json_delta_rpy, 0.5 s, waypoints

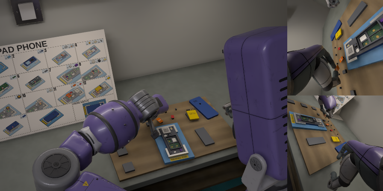R 442 -202 45, 0 0 -100, 86 52 0, 26, tips 16 18 106, 16 76 107, 6 43 74, -10 41 66. L 584 64 46, 52 14 -84, -28 96 -1, 2, tips 18 -33 107, 19 -57 109, 6 -43 68, -10 -41 61. Base. Camera -103 397 761, 71 -32 -63, -41 -91 0

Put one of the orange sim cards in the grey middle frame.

{"right": {"position": {"x": 0.0, "y": 0.0, "z": -0.4}, "thumb": {"thumb_x": 0.1, "thumb_y": 0.4, "thumb_z": -0.4}, "index": {"index_x": 0.0, "index_y": -0.1, "index_z": 0.0}, "middle": {"middle_x": 0.0, "middle_y": 0.0, "middle_z": -0.1}, "ring": {"ring_x": 0.0, "ring_y": -0.7, "ring_z": 0.6}}, "left": {"position": {"x": -40.3, "y": -5.3, "z": 1.3}, "rotation": {"roll": -0.3, "pitch": -0.1, "yaw": 43.1}, "grip": 0.00, "thumb": {"thumb_x": 0.6, "thumb_y": -2.4, "thumb_z": -2.0}, "index": {"index_x": 0.7, "index_y": 3.8, "index_z": -1.9}, "middle": {"middle_x": -0.1, "middle_y": 0.0, "middle_z": 0.2}, "ring": {"ring_x": 0.0, "ring_y": 0.0, "ring_z": 0.2}}, "base": {"forward": -0.1, "left": -0.1, "turn_left": 0.0}}
